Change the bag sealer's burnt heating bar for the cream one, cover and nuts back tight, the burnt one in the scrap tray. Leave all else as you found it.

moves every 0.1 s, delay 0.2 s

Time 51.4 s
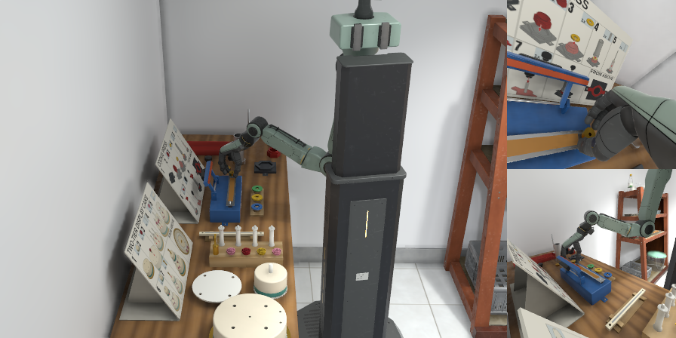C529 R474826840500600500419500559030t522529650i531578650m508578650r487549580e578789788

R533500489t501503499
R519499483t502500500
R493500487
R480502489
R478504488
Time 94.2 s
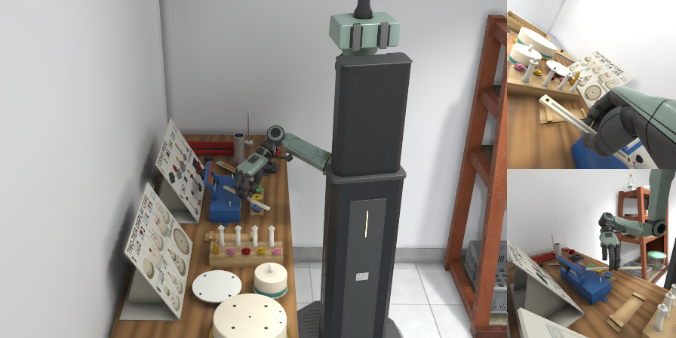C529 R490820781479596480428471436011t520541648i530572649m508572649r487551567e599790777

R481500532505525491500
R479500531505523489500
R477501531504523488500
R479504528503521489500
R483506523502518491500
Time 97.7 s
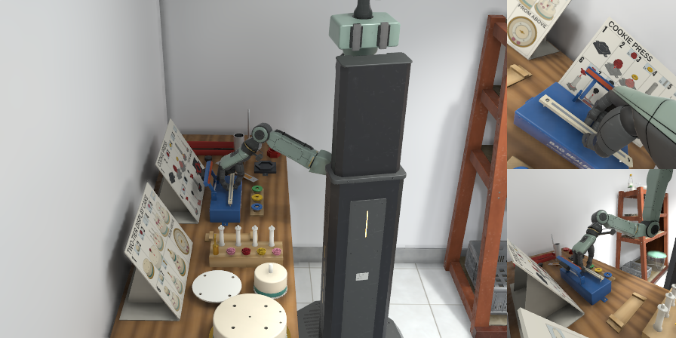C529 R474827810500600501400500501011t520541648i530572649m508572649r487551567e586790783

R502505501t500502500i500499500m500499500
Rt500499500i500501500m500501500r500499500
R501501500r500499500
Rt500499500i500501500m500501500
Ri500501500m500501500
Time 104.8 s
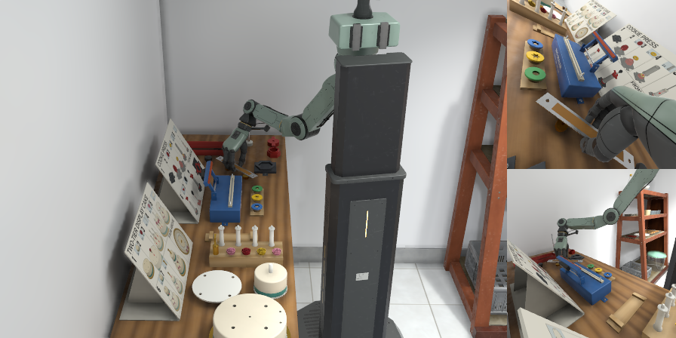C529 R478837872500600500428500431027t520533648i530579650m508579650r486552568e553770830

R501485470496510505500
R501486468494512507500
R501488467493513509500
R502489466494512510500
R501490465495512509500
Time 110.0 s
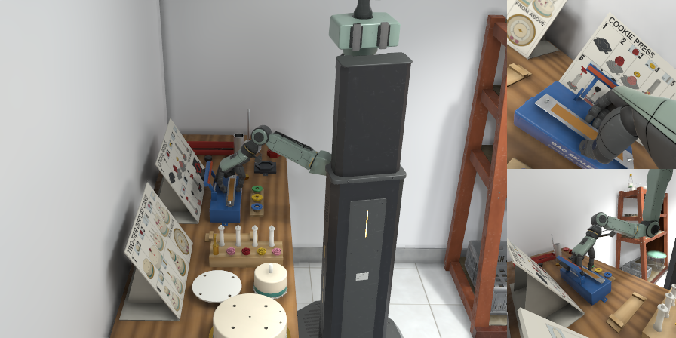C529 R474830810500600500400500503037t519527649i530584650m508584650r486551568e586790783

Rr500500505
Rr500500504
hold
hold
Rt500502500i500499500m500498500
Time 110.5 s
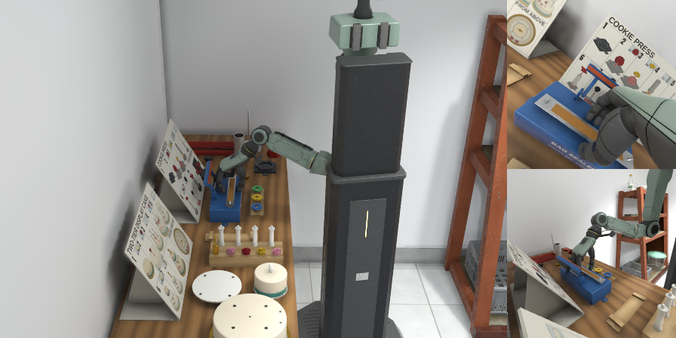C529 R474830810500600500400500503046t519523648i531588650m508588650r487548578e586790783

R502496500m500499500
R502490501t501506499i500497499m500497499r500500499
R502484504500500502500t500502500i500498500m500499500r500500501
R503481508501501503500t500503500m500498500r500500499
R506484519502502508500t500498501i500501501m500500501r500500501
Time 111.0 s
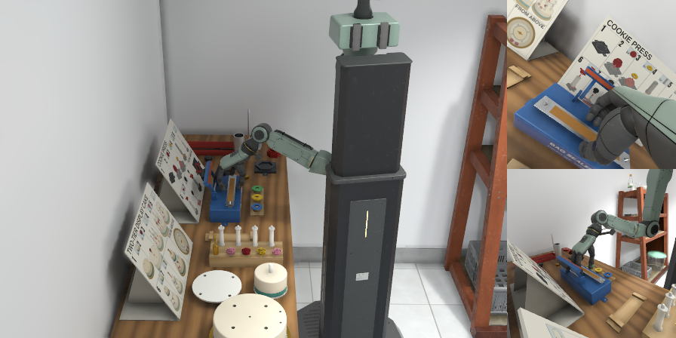C529 R474826810500600500400500503040t520527648i530586649m508586650r487548579e586790783

R509490528504503513500t500501500i500499500m500499500r500501500
R511497530505503514500t500499500i500499500m500501500r500500501
R511500529506503514500i500499500m500500499
R510503530507503514500
R509505532507503513500
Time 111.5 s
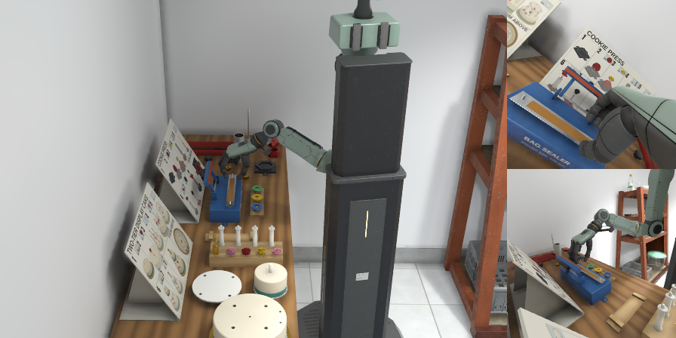C529 R476820823480598507402480506039t519527648i530585650m508586650r487549580e592790780

R507507539507504511500
R505509546507504508500m500500501
R500511550505504502500
R495512551501504496500
R492511546498503492500
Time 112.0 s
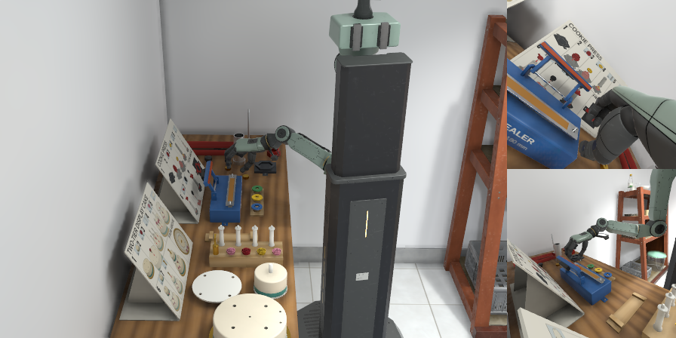C529 R479823845462590520409460508040t519527648i530585650m508586650r487548580e596790776

R490510540495503489500
R489509534494503488500
R489509531493503488500
R489510530492502489500
R489512529492502489500
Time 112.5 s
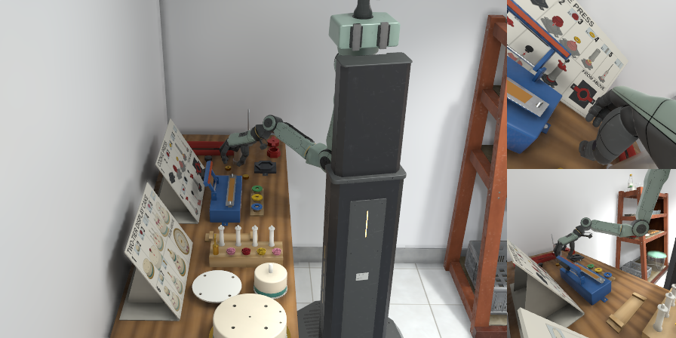C529 R473829868480597514404477516040t519527648i530585650m508586650r487548580e578789795

R490515527493503490500
R492516524494504491500
R496515516496503494500
R499512508
R501507502500501500500
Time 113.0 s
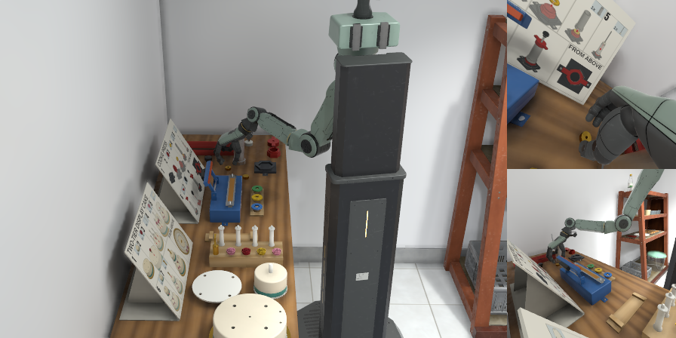C529 R468837882499600501403499523040t519527648i530585650m508586650r487548580e561780814

hold
hold
hold
R502506501t500501500i500498500m500498500
R503511503t500505499i500497499m500496499r500500499
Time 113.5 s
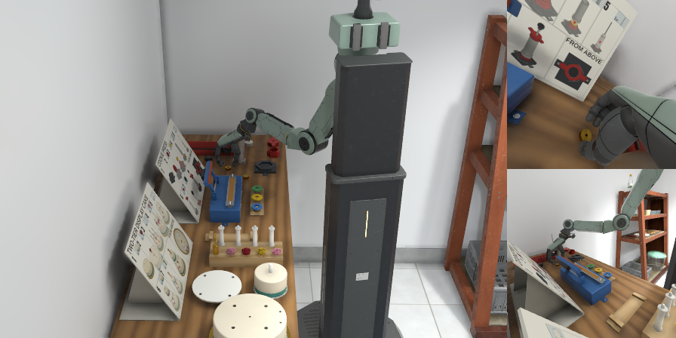C529 R468839883500600500403500524040t519527648i530585650m508586650r487548580e559779817

R503512502t502523494i499488497m500488496r500500497
R502510501t500501500i500497500m500497500r500500499
R501506500t500499502i500497501m500497501r500500501
Rt500503500i500499500m500498500r500500501
R501501500t503531490i498486496m499485494r500501497
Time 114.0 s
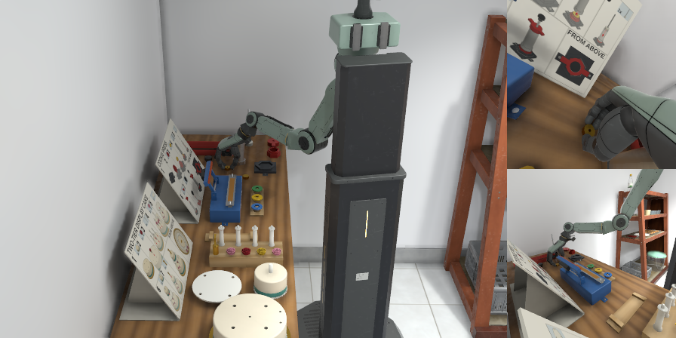C529 R468844884500600500403500524024t520536647i530579649m508579649r487548579e559778817

Rt506549475i497475490m499475488r500500496
R502500500t505540481i498478492m499478490
Rt503533486i498481494m499480492r500500497
R502499500i497483494r500500497
R501496500t504535484m498479491r500500497
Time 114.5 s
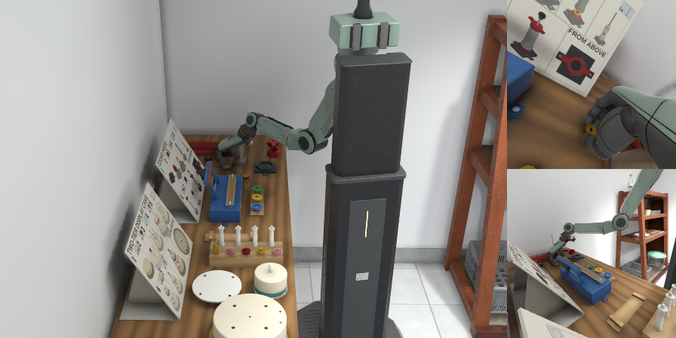C529 R468845884500600500403500524016t521541647i531574649m509577649r487548576e559778817

R501491499500499500500t504534485i498485495m498480491r500501497
R502486495500498500500t503533486m498481492r500501497
R503482489500498500500
R505479479500497500500t502531487i498486495m500482492r500501497
R506477469500497500500t503532486
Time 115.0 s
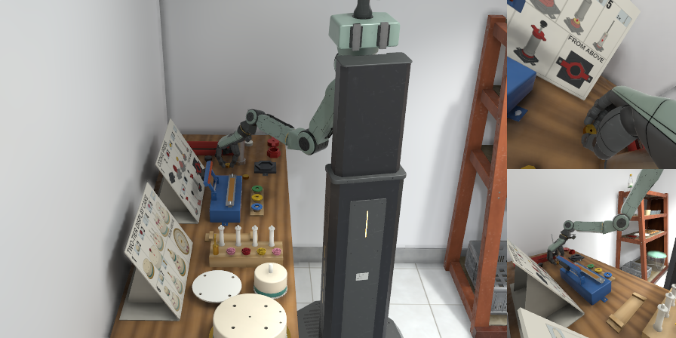C529 R468840883500600500402500522016t521540647i531574649m507576649r487550571e559779817

R507477462500497500500t503534485i497484494m500480491r500501498
R508478458499498500500
R508480456499498500500t503532486i497486495m498481491r500501499
R507482455499498500500
R508485454499498499500t502531487m499482491
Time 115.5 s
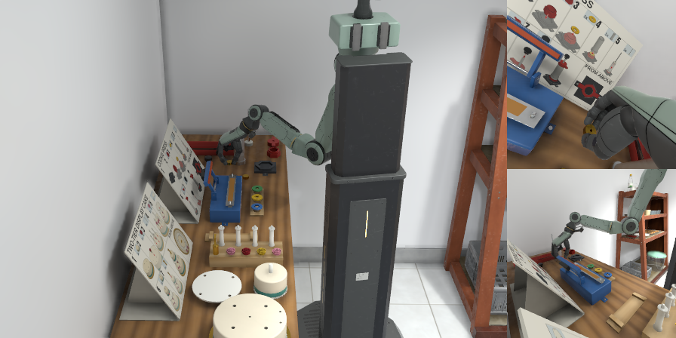C529 R471827864499600501402499518016t521540647i531574649m509576649r487551568e566784806

R508488456499497499500
R507494463499496500500t502532486m500482491
R505500472499497500500
R503506484499498500500
R502509494
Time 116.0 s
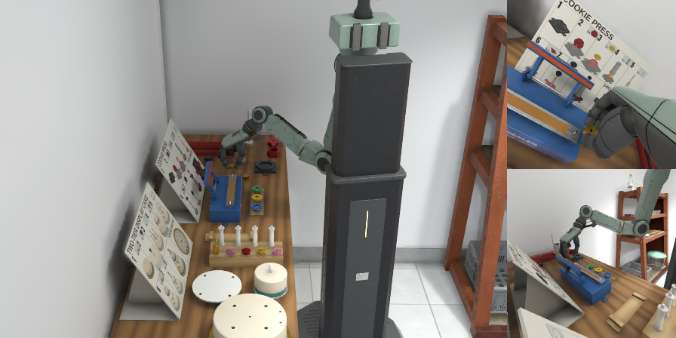C529 R475820841500600501401500512016t521540647i530574649m508576649r487552567e574788794

R502507499499499500500
hold
hold
R501500500
hold
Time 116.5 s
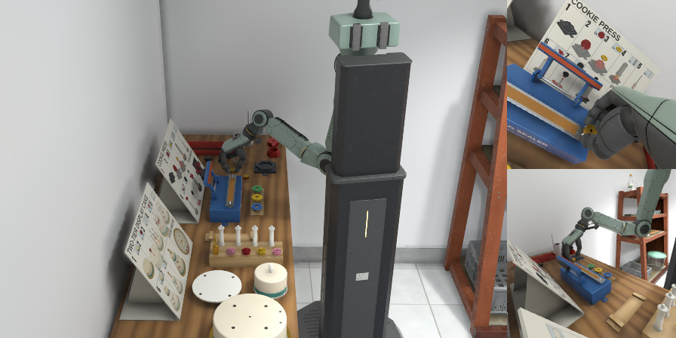C529 R475823838500600500401500511016t521540647i530574649m508576649r487552567e577789791

hold
R501500499
R501501499
R501503499
R501505499
R501506500
R502506500
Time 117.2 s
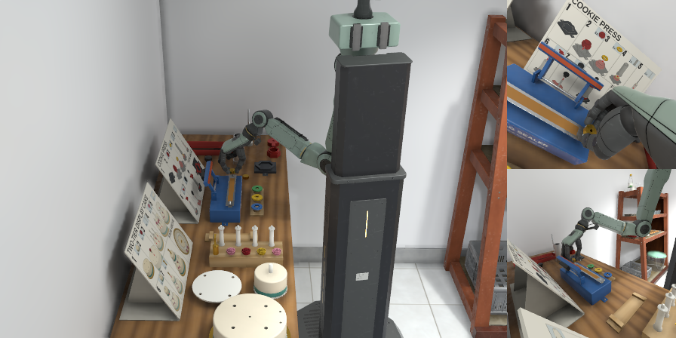C529 R475823838500600500401500511016t521540647i530574649m508576649r487552567e577789791

R502507500
R501506501
R501503501
Rt501534485i498486495m499481492
hold
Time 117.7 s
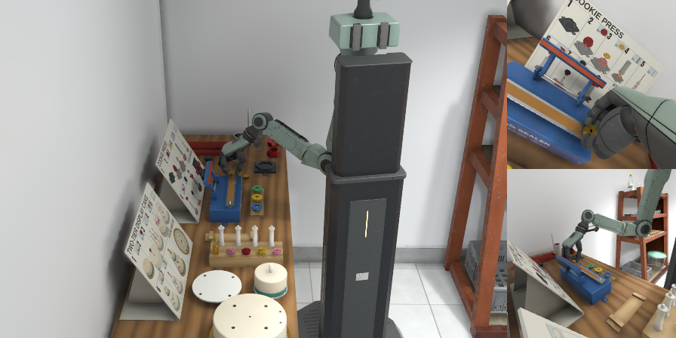C529 R475826837500600500401500511016t521539647i530573649m508575649r487552567e577789791

hold
R501502501500508500500
R501502500500518500500
R501502500500524500500
R500502501500528500500t501532486i498487495m499482491
R500502501500527500500
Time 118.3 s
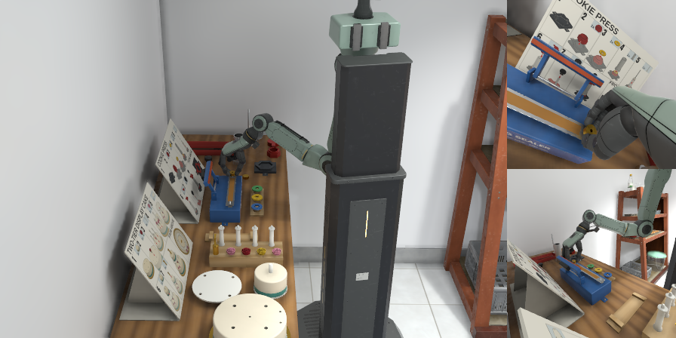C529 R475826837500600500403500523016t520539647i530573649m508576649r487552567e579789789

R501501501500522500500t501529488i498489496m500484493
R501501502500512500500t500514496i499495499m501493498
R500501503501502500500t501500500i501500500m501500500
R490500500i500501500m500501500
R476501496t500501499
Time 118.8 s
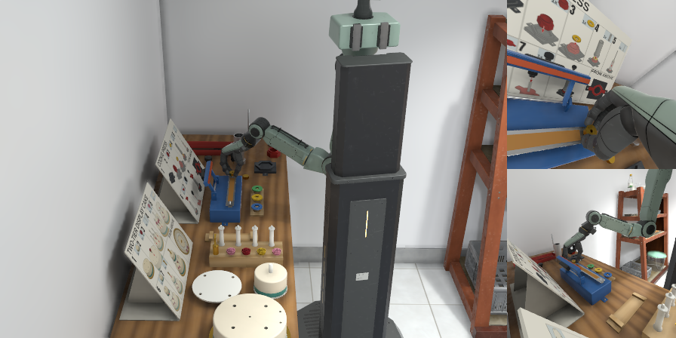C529 R474826837499600500420500560017t520538647i530573649m508576649r487552567e580790786

R486501485t500503499i500502500m499502500
R511500473i500501500m499500500
R521501483t500499500r500499503
R515499508t500498501i500502501m501500501r500499506
R512500524m501499500r500499506
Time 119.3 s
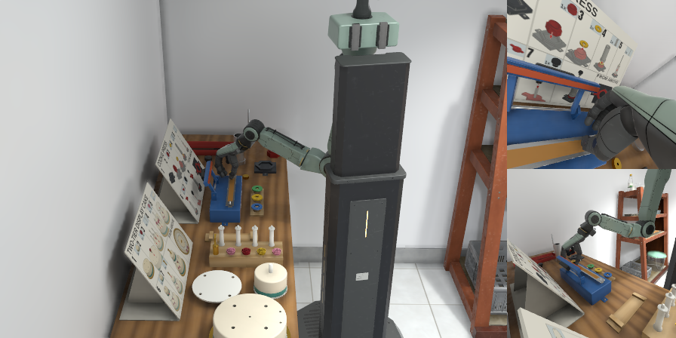C529 R471826831500600501419500559020t520537647i530575649m507577649r487552567e580790785

R518502532r500498505
R524502526m499491497
R527501516m499493498
R508501513500500499500i499492499m499499500
R478501516i499490498m500501500
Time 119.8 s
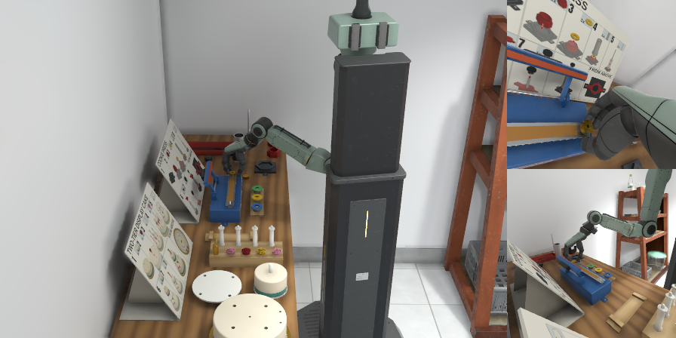C529 R478826840499600500419499559027t520535648i531584651m508578650r487549575e583790785

R471501508
R486501492i500501500m500501500r500500502
R495500481r500500503
R493499478
R487499483t509502500
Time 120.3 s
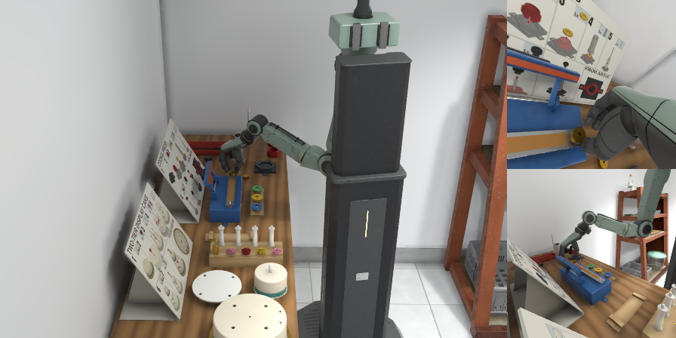C529 R473826844501600500419500559023t515534648i530575649m508577649r487549576e577789789

R481500490t511507500
R493501485t507509499
R516501473t503509499
R524500482t498501499i500501500r500500501
R517499507t497499500
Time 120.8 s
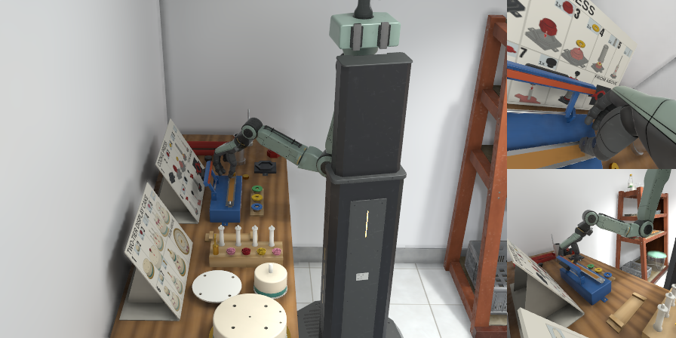C529 R468826835500600500419500559024t522534649i530577650m508577649r487549578e576789787

R512501524t497498500r500500501
R516503532
R524503527t499499500m499491498
R527500517m500494499
R508500513i499493499m500499500
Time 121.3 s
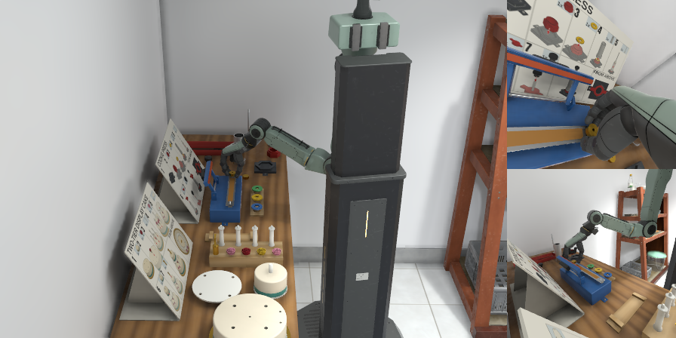C529 R476826837500600500419500558027t520535648i531580650m508582651r487549579e582790785

R478501515i499491498m500501500
R471501508i500496499
R485501492i501500500
R495500481
R494499478t505500501i500502501
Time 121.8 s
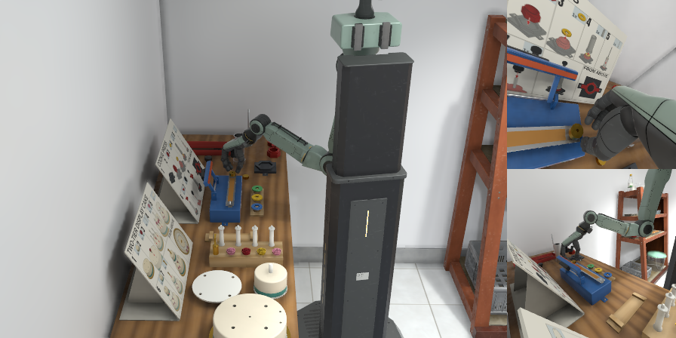C529 R474826845500600500419500559024t519534648i530576649m508578650r487549579e577789789

R487499482t510503501
R481500490t511507500
R495501486t507509499
R518502473t502505499
R525500483t498500500r500500501
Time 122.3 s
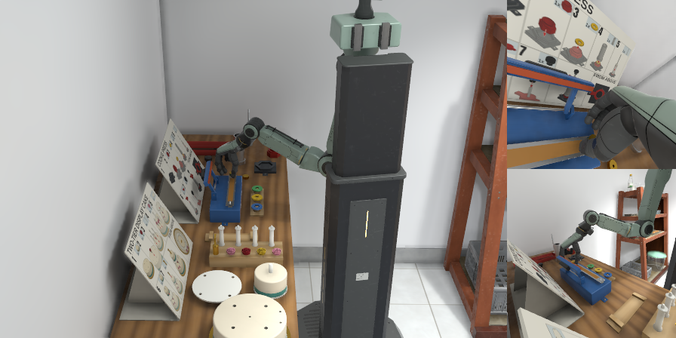C529 R468826836500600501419500559028t521531649i531578650m508578650r487549579e575789788

R516499507t497499500
R510501524
R515502532t498499500
R517503524m498491498
R512500510
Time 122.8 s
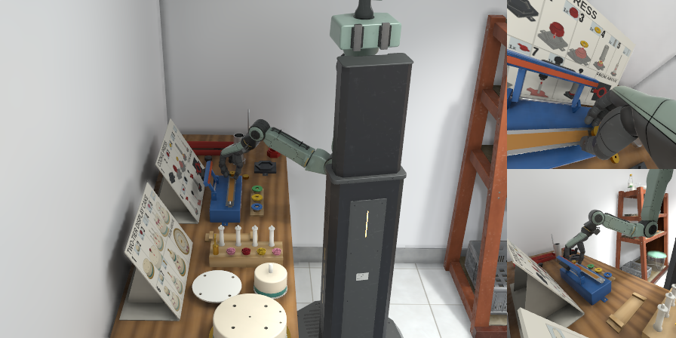C529 R474825833499600501419499558028t520535649i531578650m510585652r487549580e582790785

R506500501i499495499m500499500
Ri499492498
R501501500i499490497m500502500
R509501503i499489497m500501500
R520501507i499490497
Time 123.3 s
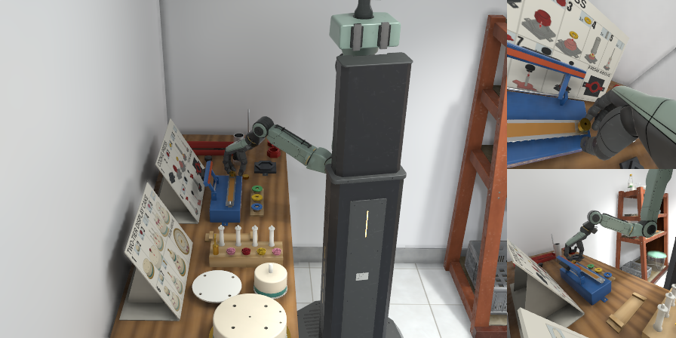C529 R478826840500600501419499559027t519534649i531584651m508577650r487549580e583790786

R506501512i498488497
R479501515i498488497
R473500507i499494499
R486501492i500503502
R494501482500500500500i501506502
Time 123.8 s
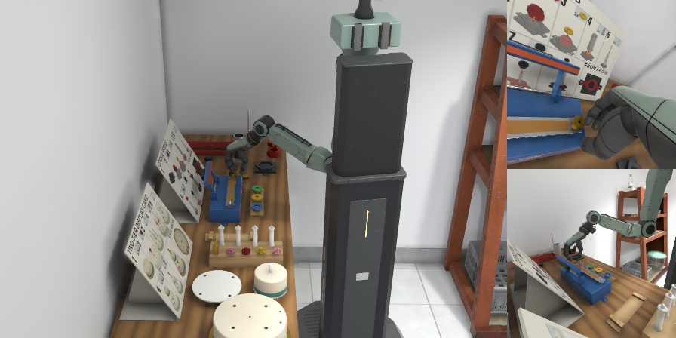C529 R477826844500600500419499559022t519534649i530573648m508578650r487549580e580790788

R493499478t504501500
R487499482t509503500
R481500490t511507499i500501500
R494501486t508509499
R517501473t503507499
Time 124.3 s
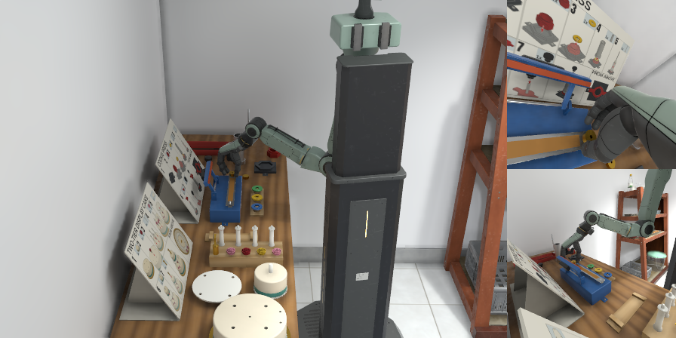C529 R471826837501600500419500559031t516527649i531577650m508578650r487549580e577789788

R525500483t499501500
R516499507t497498500
R511501524
R516503532t498499500
R524503527m498491497
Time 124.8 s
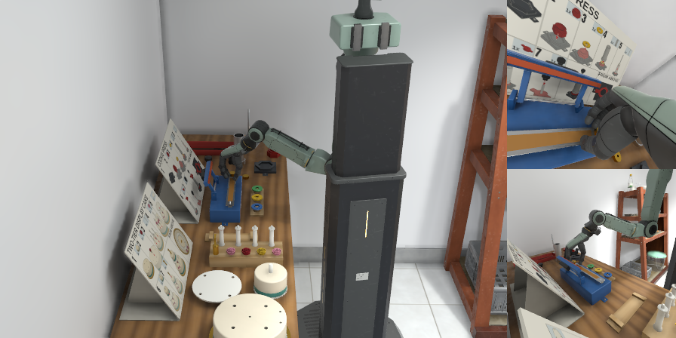C529 R474826830499600500419499558025t522535648i530578650m509582651r487549580e582790785

R528500517m499493498
R508500513m500499500
R477501515i499492499
R471501508
R486502492i500499500m500501500
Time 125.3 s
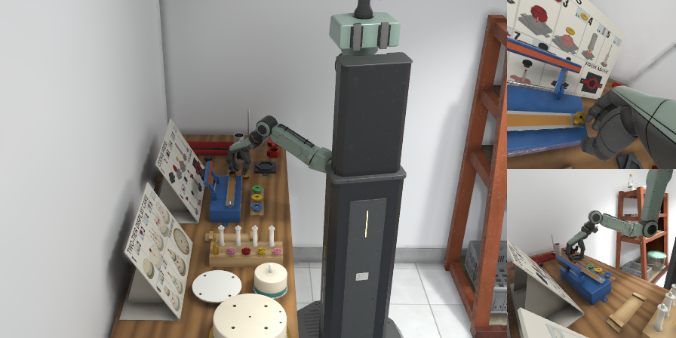C529 R481826843500600500419500559025t520534648i531580650m508576649r487549580e583790786

R495501481i500501500
R493499477t504500501
R487499481t510500501
R481500486t516503501
R493501483t515510499
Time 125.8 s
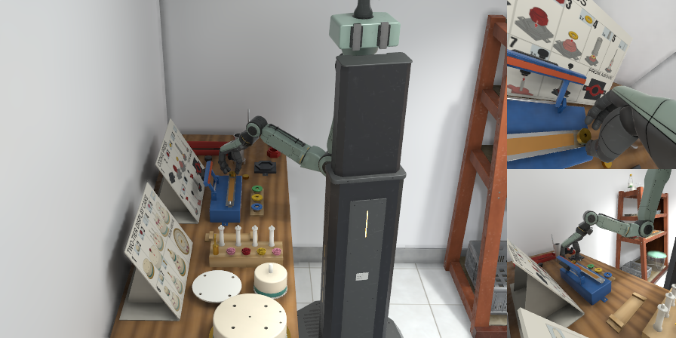C529 R472826840501600501419500559027t507532648i530578650m508578650r487549580e577789788

R516501473t508509499
R523500483t499502500
R516499507t495499500
R513500524
R518502533t497499500
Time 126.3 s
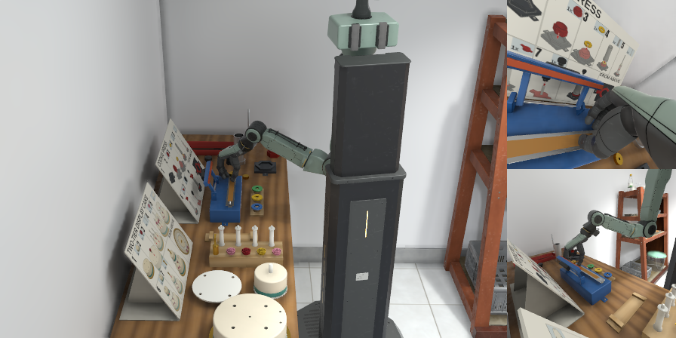C529 R473826829500600501419500559023t525536649i530578650m508578650r487549580e582790785

R526503531m498493498
R528501519m499492498
R508500514i499492499m500499500
R477500514i499492498
R470501507i500498499
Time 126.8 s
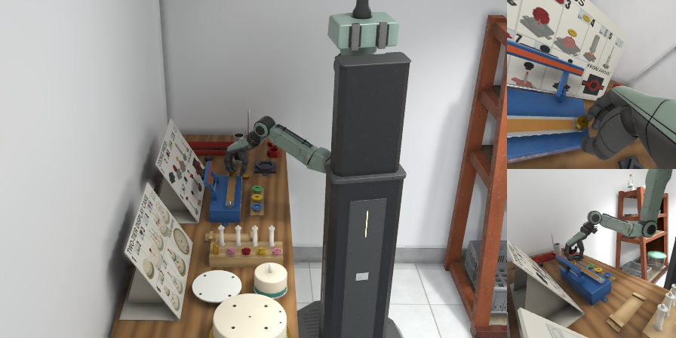C529 R481826842500600500419500559027t520534649i531584651m508577649r487549580e585790785

R485502492i500501500
R495501481
R494499477
R487499480t511498501
R481500486t515504501
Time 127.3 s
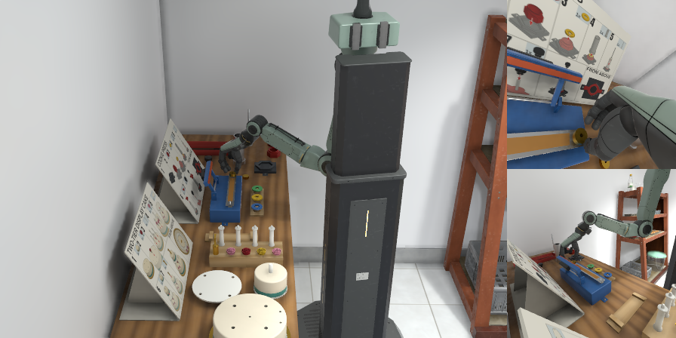C529 R473826843501600500419501559023t510536647i530578650m508578650r487549580e577789788

R493501483t513510499
R516501473t507509499
R524500483t499502500
R517499507t495499500
R508500522
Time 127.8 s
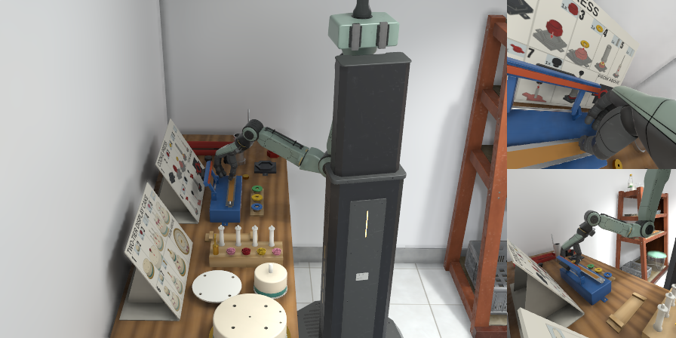C529 R470827831501600500419500559024t525535649i530578650m508578650r487549580e579790786

R505502526
R506503519m498493498
hold
Rm500499499
Rm500501500
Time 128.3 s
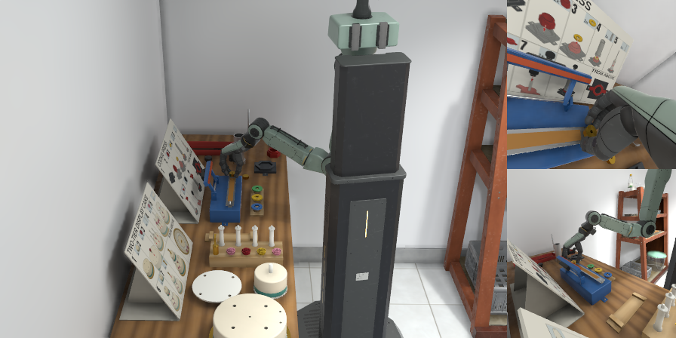C529 R474827838500600500419500559025t520534649i530578650m508579650r487549580e580790786

hold
hold
R501500501t500502500i500498500m500498500
R500500501t500505500i500495500m500496500
R500501501500503500500m500496500
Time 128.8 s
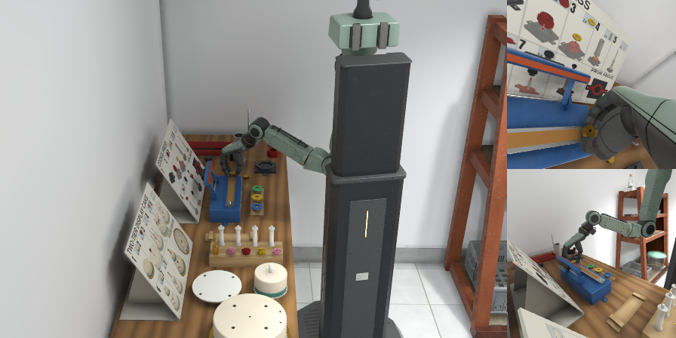C529 R475826838500600500419500559025t520534649i531578650m508578650r487549580e580790786

R500501501500507500500t502519494i499491497m500492497r500500498
R501501500500511500500t505538483i497483493m499484492r500500496
R501501500500516501500t506544479i497481492m499482491
R501501501500524500500t507540482i497483493m499484492r500500496
R501500502500530500500t509537484r500500497
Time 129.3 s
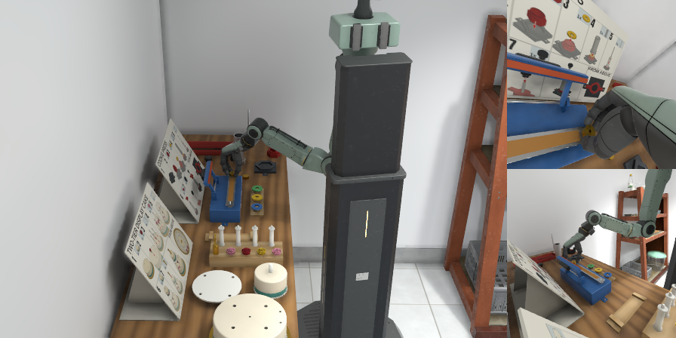C529 R474826838500600500425500566017t518537648i531574649m508574649r487549578e580790786

R501500502500533500500t510534486i497485495m500485493r500500497
R501500502500535500500t512530488i498488496m500486494r500501497
R501500501501531499500t513527490i498490497m500488495r500501497
R501500501501523499500t513524492i498492497m499489495r500501497
R501500501500514500500t514522492i498493497r500501497
